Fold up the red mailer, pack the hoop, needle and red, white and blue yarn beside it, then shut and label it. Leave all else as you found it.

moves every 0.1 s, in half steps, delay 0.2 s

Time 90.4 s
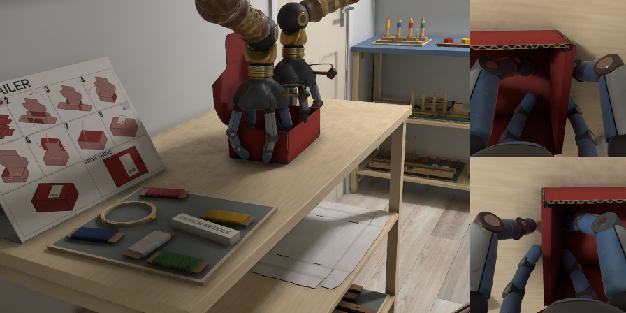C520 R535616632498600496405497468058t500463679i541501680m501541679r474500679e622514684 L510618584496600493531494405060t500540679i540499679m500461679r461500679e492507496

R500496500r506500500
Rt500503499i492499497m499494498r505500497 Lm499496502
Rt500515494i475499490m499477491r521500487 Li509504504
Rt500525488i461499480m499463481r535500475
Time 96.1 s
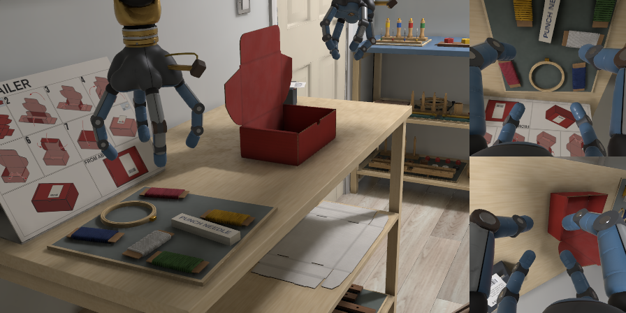C520 R574571659474582449411459480066t500457679i543499679m500543679r457500679e694487692 L458583497500600500532500405124t500572679i572500679m500428679r429500679e508470415

L502498498
L503498496
hold
hold
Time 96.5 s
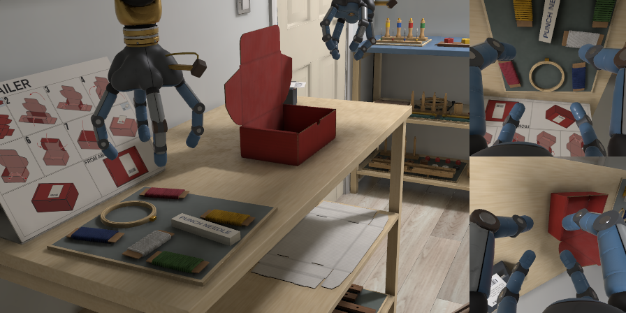C520 R575571659474582449411459480066t500457679i543499679m500543679r457500679e694487692 L458583497500600500532500405124t500572679i572500679m500428679r429500679e508470415

hold
L484522509t500499500i499500500m500502501r501500500
L463548521t500494499i491500499m500510499r509500499
L451562529t500498500i498500500m500502500r502500500e463544558
L447568530t500494499i491500499m500508499r508500499e464544562
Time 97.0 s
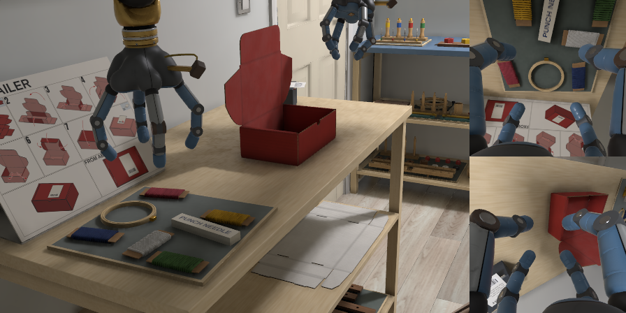C520 R575571659474582449411459479066t500457679i543499679m500543679r457500679e694487692 L457585498500600500532500405124t500572679i572500679m500428679r429500679e507472416

L451566527t500502500i502500500m500497500r497500500
L461562522
L477558514
L493552505
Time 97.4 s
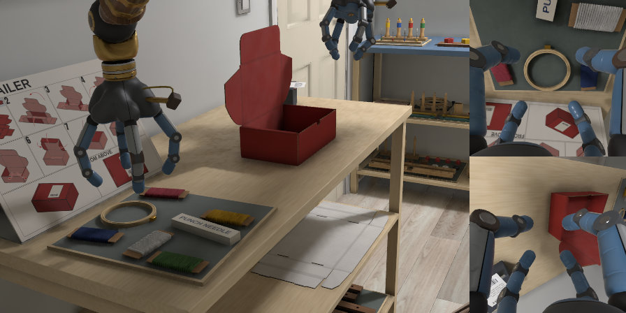C520 R574571659474582449411459479066t500457679i543499679m500543679r457500679e694487692 L445600504501600500532500405112t500566678i565500678m500435678r435500678e500482428

L500540500e496526520
L500528498e495514515
L500522498
L502520500
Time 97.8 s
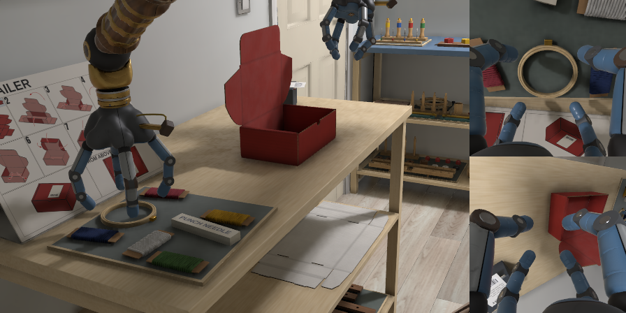C520 R575571659474582449411459479066t500457679i543499679m500543679r457500679e694487692 L442610506501600500532500405119t500570679i569500678m500431678r431500678e499490434

L502512500
hold
hold
hold
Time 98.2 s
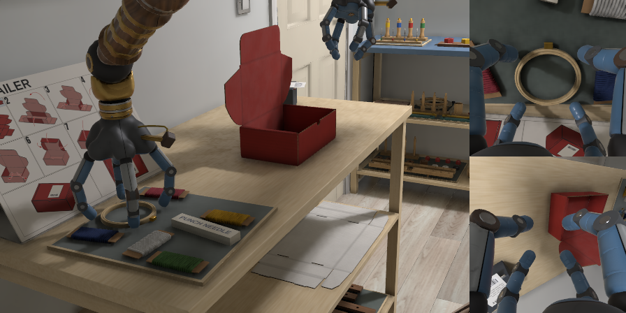C520 R575571659474582449411459480066t500457679i543499679m500543679r457500679e694487692 L442616506500600500532500405119t500570679i569500678m500431678r431500678e499493436

hold
hold
L500498498
hold
L500498498
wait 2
Lt500497500i497500500m500503500r503500500
Lt500495500i495500500m500505500r505500500
Lt500495500
Lt500495500i495500500m500505500r505500500
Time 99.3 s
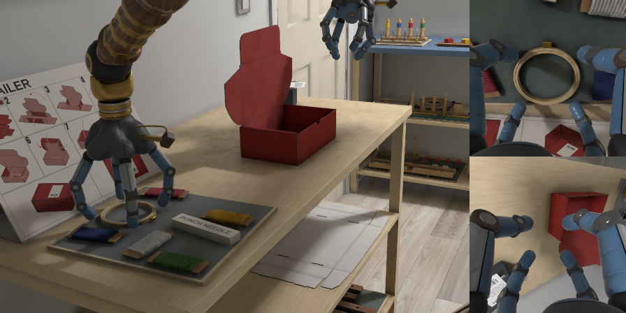C520 R575571659474582449411459480066t500457679i543499679m500543679r457500679e694487692 L442616506500600500532500405117t500568679i568500678m500432678r432500678e499493436

Lt500495500i495500500m500505500r505500500
Lt500495500i495500500r505500500
Lt500495500i495500500m500504500r505500500
Lt500495500i495500500m500504500r505500500
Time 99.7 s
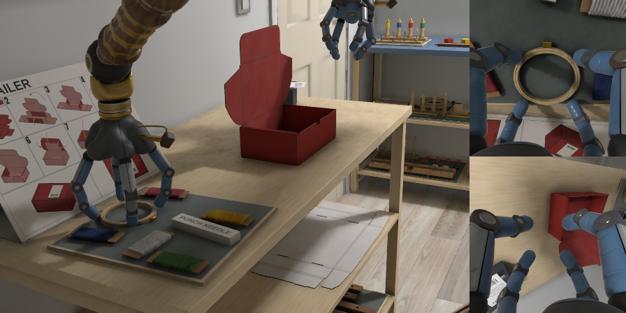C520 R575571659474582449411459480066t500457679i543499679m500543679r457500679e694487692 L442616506500600500532500405106t500563679i563500679m500437678r437500679e499493436

Lt500495500i495500500m500504500r505500500
Lt500495500i495500500m500504500r505500500
Lt500495500i495500500m500504500r505500500
Lt500495500i495500500m500504500r505500500
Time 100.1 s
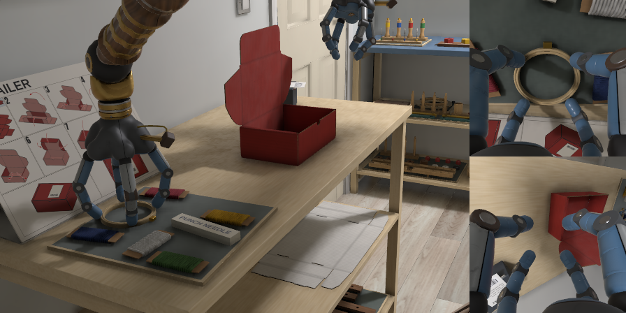C520 R575571659474582449411459480066t500457679i543499679m500543679r457500679e694487692 L442616506500600500532500405094t500556679i557500679m500442678r444500679e499493436

Lt500495500i501500500m500504500r499500500
Lt500495500m500499500
Lt500499500i497500500m500502500r502500500
Lt500495498i492500498m500507498r508500498
Lt500493497i487500497m500513497r513500497
Lt500491497i485500496m500515496r515500496
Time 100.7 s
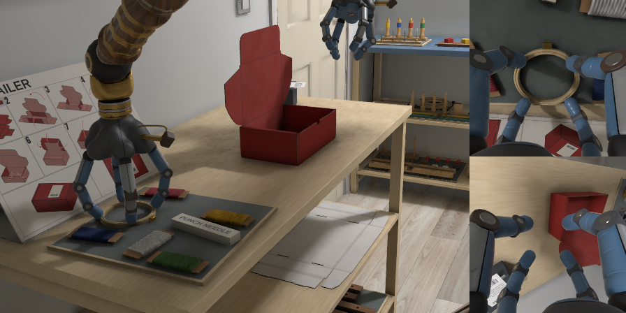C520 R575571659474582449411459480066t500457679i543499679m500543679r457500679e694487692 L442616506500600500532500405086t500550679i555500679m500444679r446501679e499492436

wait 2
L502498498
L502496498
L500494498
L500490498
L502484500
L502458500
L502430500e495458487
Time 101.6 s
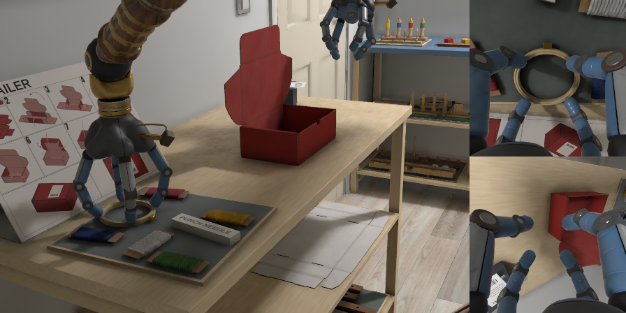C520 R575571659474582449411459480066t500457679i543499679m500543679r457500679e694487692 L442615506500600500532500405086t500550679i555500679m500444679r446501679e499492435

L504414499e493448486
L510414502e495450487
L533426519
L562444537500502498500
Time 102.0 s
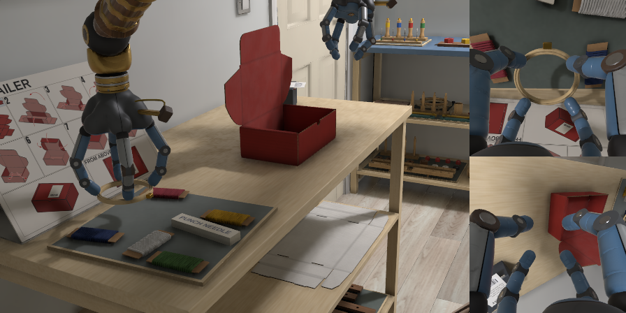C520 R575571659474582449411459480066t500457679i543499679m500543679r457500679e694487692 L442601506499600500532500405086t500550679i555500679m500444679r446501679e499483431

L589468553e495486503
L607490565500502500500e491498514
L616500569500504500500e486510526
L616500569500504498500e485518532
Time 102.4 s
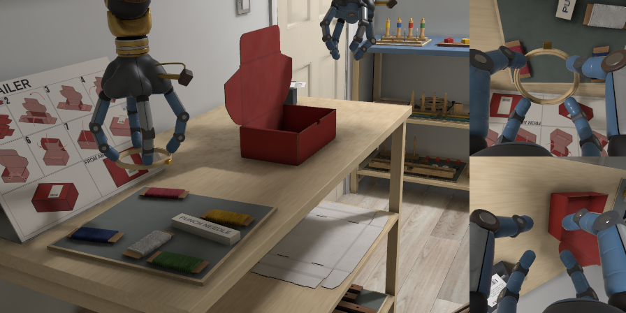C520 R575571659474582449411459480066t500457679i543499679m500543679r457500679e694487692 L454589514499600500531501405086t500550679i555500679m500444679r446501679e499476428

L616498569e484524538
L616500569500504498500e480526547
L614500571e478530557
L609500576500502498500e475534568
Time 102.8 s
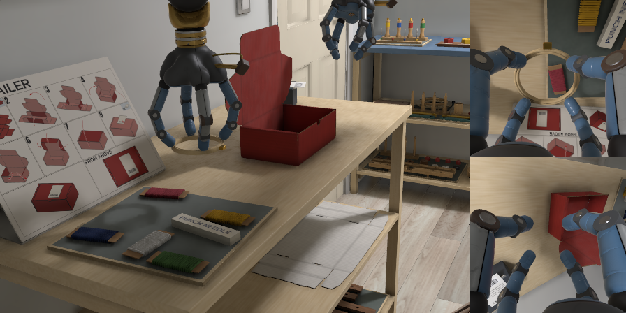C520 R575571659474582449411459480066t500457679i543499679m500543679r457500679e694487692 L480589530499600500530501404086t500550679i555500679m500444679r446501679e496479434

L598500586500502498500e473540588
L588502598500504498500e474544605
L573502609e477540620
L563502617500502498500e481538629
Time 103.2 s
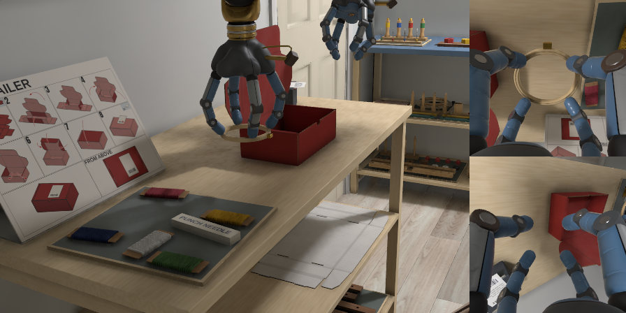C520 R575571659474582449411459479066t500457679i543499679m500543679r457500679e694487692 L504589547499600500528500404086t500550679i555500679m500444679r446501679e491486449

L557500620e489534632
L555500620502502500500e499530633
L555502618e507526630
L552502611502502500500e514522626
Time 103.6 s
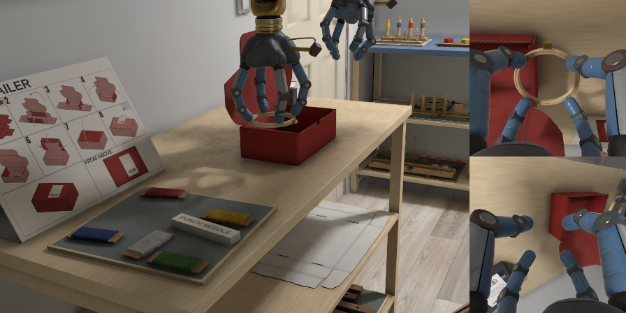C520 R575571659474582449411459480066t500457679i543499679m500543679r457500679e694487692 L518589574500600499526499403086t500550679i555500679m500444679r446501679e487495477

L544500593e517516604
L532498570502502500500
L517500536
hold
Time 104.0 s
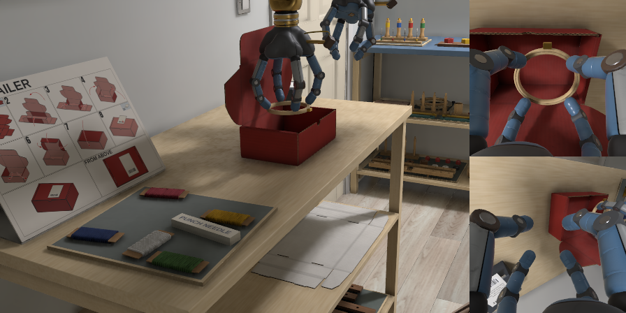C520 R575571659474582449411459480066t500457679i543499679m500543679r457500679e694487692 L529590596500600499525499403086t500550679i555500679m500444679r446501679e489499505

hold
hold
L500498498502500500500
hold
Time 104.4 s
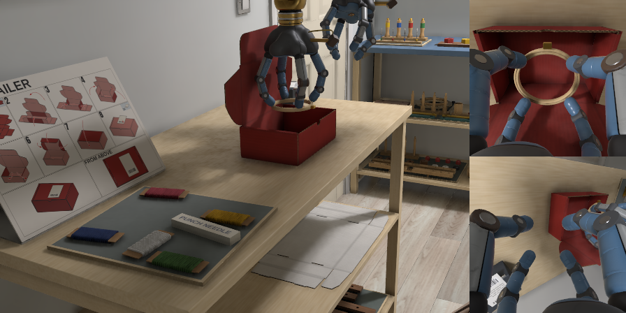C520 R575571659474582449411459479066t500457679i543499679m500543679r457500679e694487692 L532590604500600499524499403086t500550679i555500679m500444679r446501679e491500510

L498516498
L494546499
R501498496 L492568498e515530505
L494578499e517532508
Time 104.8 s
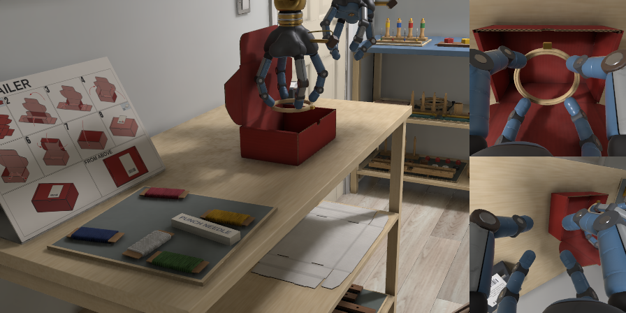C520 R575571659474582449411459480066t500457679i543499679m500543679r457500679e694487692 L531592604500600500524500403086t500550679i555500679m500444679r446501679e491501510

L496574497e517534506
L498562498e518532504
L501546496e513524505
L501534496e509516504
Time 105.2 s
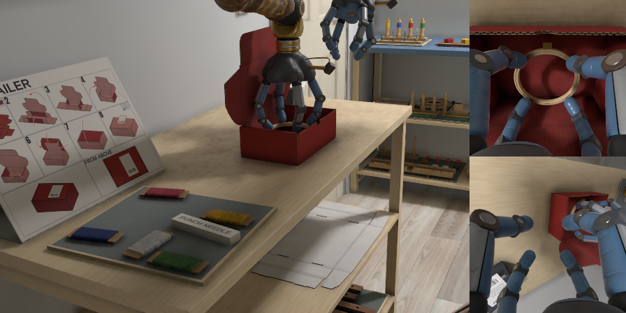C520 R575571659474582449411459480066t500457679i543499679m500543679r457500679e694487692 L530608604500600500524500403086t500550679i555500679m500444679r446501679e494508511

L501520496
hold
hold
hold
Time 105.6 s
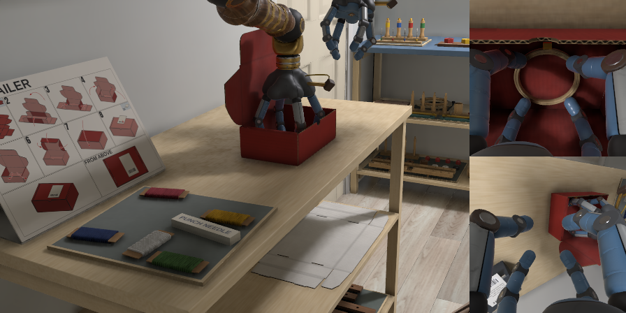C520 R575571659474582449411459480066t500457679i543499679m500543679r457500679e694487692 L530617604500600500524500403086t500550679i555500679m500444679r446501679e497512511

L500498498
Lt500497499i491500498m500509498r508499498
Lt500508500i503500500m500498500r497499500
Lt500516500i511500500m500490500r488499500
Lt500516500i513499500m500488500r487499500
Li510499500
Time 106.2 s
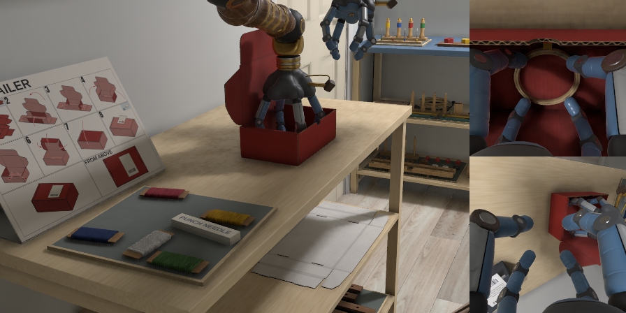C520 R575571659474582449411459480066t500457679i543499679m500543679r457500679e694487692 L530617604500600500524500403087t500551678i555501679m500445679r446501679e497512511

Lt500503500i504499500m500496500r496500500
Li501500500
L501494496
L503464496
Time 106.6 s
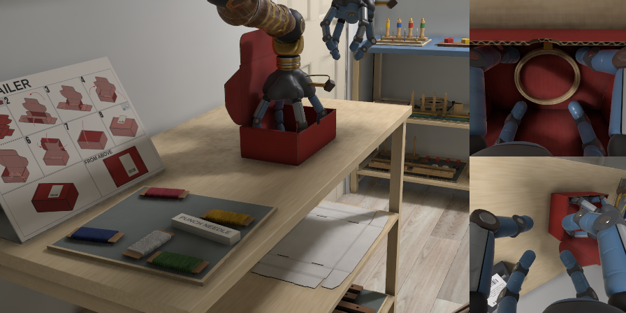C520 R575571659474582449411459480066t500457679i543499679m500543679r457500679e694487692 L530617604500600500524500403114t500567678i567500679m500433679r434500679e497512511

L505430495
L506408493e478456497
L505402487e477452495
L492412460498492500500e475460464
